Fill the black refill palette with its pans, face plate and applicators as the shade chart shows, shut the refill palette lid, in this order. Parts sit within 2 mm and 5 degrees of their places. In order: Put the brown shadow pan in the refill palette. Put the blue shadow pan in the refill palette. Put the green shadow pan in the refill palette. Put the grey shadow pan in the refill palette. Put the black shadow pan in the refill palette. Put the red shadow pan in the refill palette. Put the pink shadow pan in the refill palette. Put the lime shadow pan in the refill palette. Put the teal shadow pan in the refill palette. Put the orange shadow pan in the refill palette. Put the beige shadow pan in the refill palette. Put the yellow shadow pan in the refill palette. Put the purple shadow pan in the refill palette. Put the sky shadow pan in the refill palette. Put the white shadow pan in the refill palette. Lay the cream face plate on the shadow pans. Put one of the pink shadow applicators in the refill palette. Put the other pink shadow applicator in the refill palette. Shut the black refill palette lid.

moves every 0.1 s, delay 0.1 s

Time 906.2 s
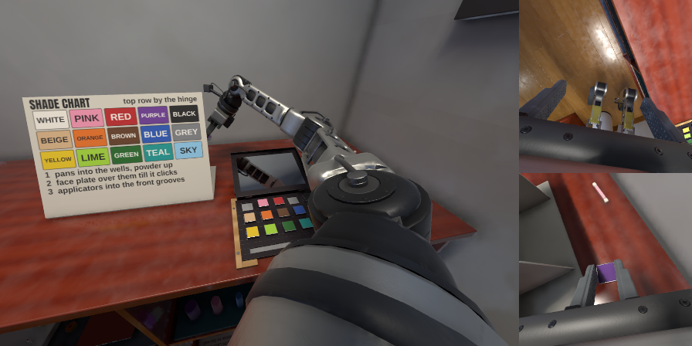C535 R450564403434575502502499600027e534543352 L393528248500600500550500587110e413485179 E440534

R545501462499471499500
R545501461499470500500
R545501461499470500500
R545501461499470499500
R546501461499470499500
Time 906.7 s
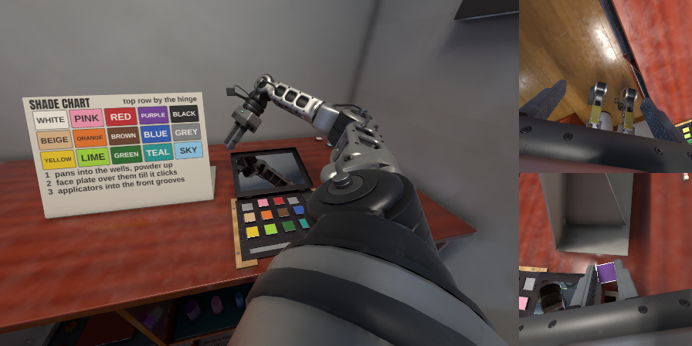C535 R474564382443575468450499587027e553537348 L393528248500600500550500587110e413485179 E440534

R546501462499471499500
R546501462500471499500
R546502461500470499500e520485486
R546502461499470499500e519487485
R546502462499471499500
